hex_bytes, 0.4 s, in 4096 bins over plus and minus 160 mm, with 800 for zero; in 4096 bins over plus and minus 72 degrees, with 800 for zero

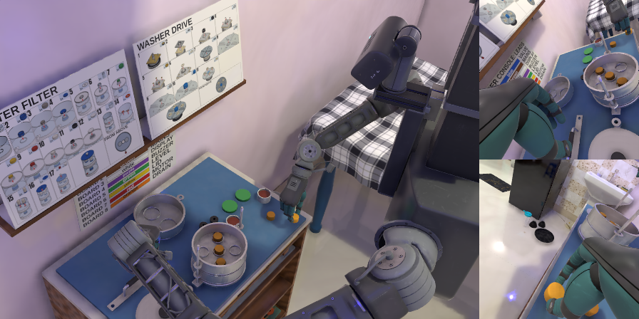R 268 1334 1165, 11 99 -9, -58 -1 -81, 12, tips 15 28 125, 15 65 126, 7 44 69, -10 41 61. L -149 1144 835, 0 100 0, -8 0 -100, 26, tips 15 -26 124, 21 -67 126, 4 -67 125, -13 -68 121. Base. Camera 1390, 5 68 73, 100 -7 0

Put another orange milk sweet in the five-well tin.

97BC236AC8318006B8FFF8008008008008008008018017ED800800800800800800800800800B91800800800800800800800800800800800800800800800
